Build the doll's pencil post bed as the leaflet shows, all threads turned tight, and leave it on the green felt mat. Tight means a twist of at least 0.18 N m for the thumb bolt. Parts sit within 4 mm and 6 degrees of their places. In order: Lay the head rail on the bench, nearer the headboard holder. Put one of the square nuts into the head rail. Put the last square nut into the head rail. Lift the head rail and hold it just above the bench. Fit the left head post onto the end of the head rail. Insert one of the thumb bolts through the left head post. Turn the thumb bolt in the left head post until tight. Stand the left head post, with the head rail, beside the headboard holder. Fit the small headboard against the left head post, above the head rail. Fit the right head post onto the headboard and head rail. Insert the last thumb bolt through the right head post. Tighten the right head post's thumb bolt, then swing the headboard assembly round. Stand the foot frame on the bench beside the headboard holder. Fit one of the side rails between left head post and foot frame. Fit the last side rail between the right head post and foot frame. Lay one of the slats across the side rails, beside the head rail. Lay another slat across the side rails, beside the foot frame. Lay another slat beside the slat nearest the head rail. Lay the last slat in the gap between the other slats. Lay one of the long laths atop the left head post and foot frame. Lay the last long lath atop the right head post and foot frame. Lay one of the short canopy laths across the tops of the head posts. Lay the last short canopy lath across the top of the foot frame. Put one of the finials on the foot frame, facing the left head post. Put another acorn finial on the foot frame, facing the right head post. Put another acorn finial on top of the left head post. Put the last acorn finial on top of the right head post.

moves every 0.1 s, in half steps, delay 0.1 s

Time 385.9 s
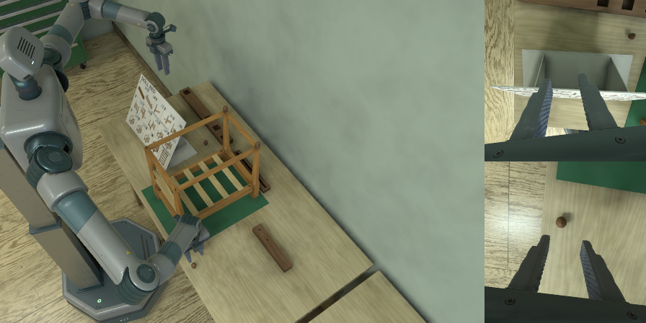C553 R452892422500600500582500557044e425783353 L403830630500600500576500435037e321756648

hold
hold
hold
hold
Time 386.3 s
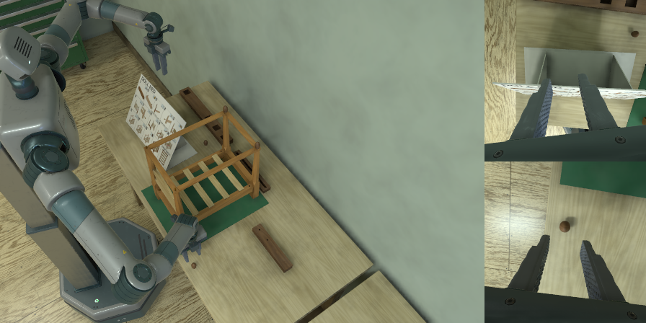C553 R452893422500600500582500557044e423783354 L403830630500600500576500435037e319756648

hold
hold
hold
hold
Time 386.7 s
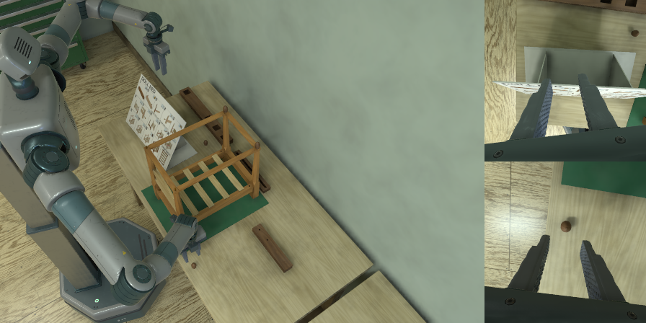C553 R451892421500600500582500557044e423782353 L401830630500600500576500435037e318755648

hold
hold
hold
R496500500
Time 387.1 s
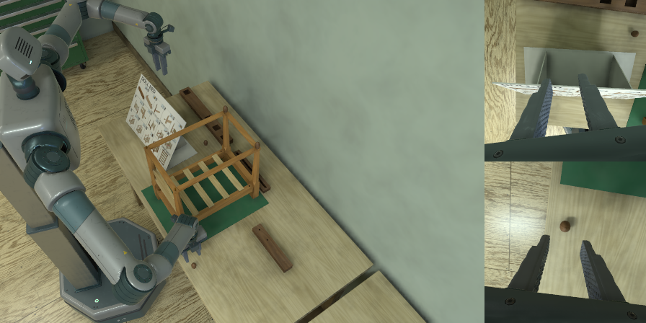C553 R451892422500600500582500557044e423783353 L402830630500600500576500435037e319755648

R498508500
R498522500
R498546500
R496566500
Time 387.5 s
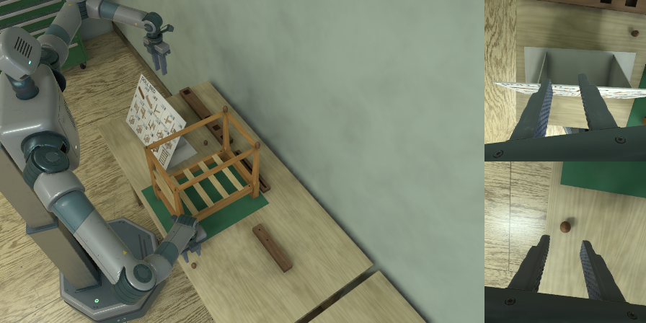C553 R451894422500600500582500557044e423783354 L402830630500600500576500435037e319755648

R496576502
R496572502
R496558502
R496540500
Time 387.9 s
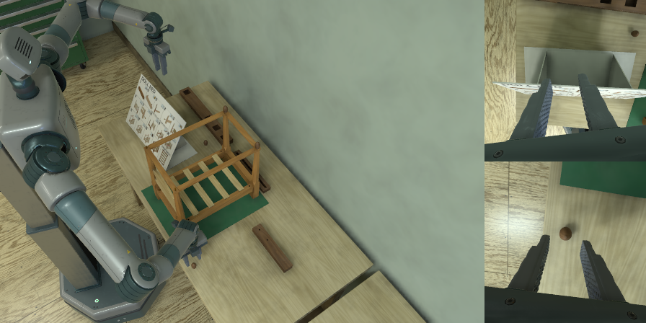C553 R451905422500600500582500557044e424789357 L402830630500600500576500435037e319755648

R496522500
hold
R498502500
hold
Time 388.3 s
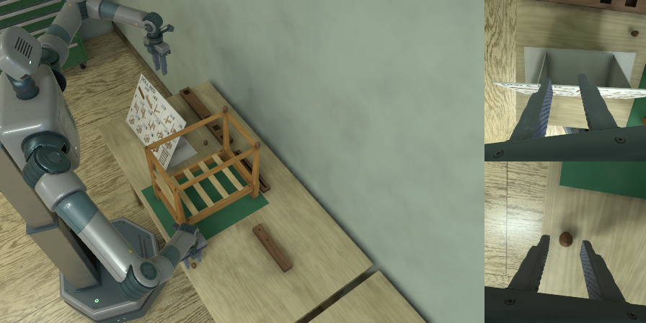C553 R450910422500600500582500557044e423792359 L402830630500600500576500435037e319755648

hold
R500506500
R500516500
R498530500
R498538500
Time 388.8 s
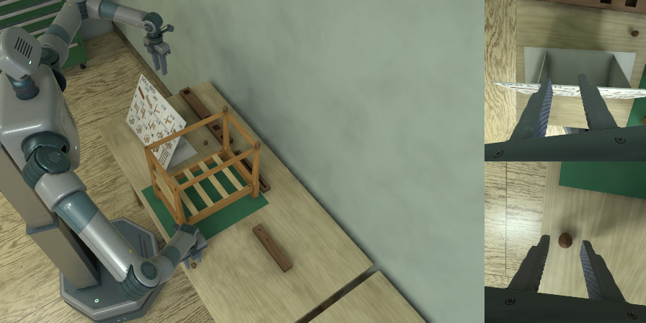C553 R450912422500600500582500557044e424793360 L402830630500600500576500435037e319755648

R498538498
R500528500
R500516498
hold
